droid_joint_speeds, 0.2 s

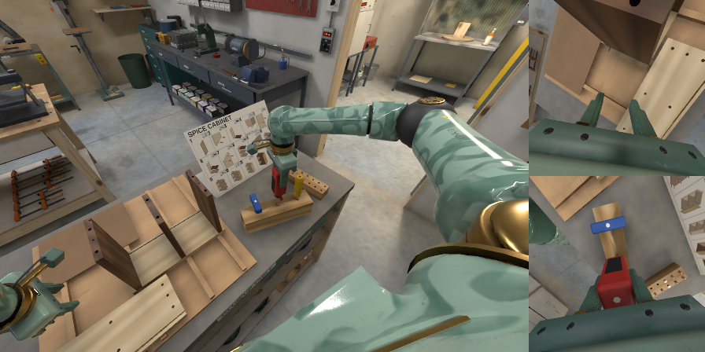R joints 80 53 -94 92 110 -93 -13, 469 -317 1078, 0 -1 -100, 99 -15 1, 42. L joints 52 62 -75 118 69 -82 17, 427 283 1043, 37 -1 -93, -85 -39 -34, 45. Torso joints 514. Base. Head -30 45. Camera 93 -41 1554, 61 -35 -71, -50 -87 0

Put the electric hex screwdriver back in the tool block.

[0.00, 0.00, 0.00, 0.00, 0.00, 0.00, 0.00, 0.99, 0.00, 0.00, 0.00, 0.00, 0.00, 0.00, 0.00, 0.59, 0.000, 0.000, 0.000, 0.00, 0.00, 0.00]
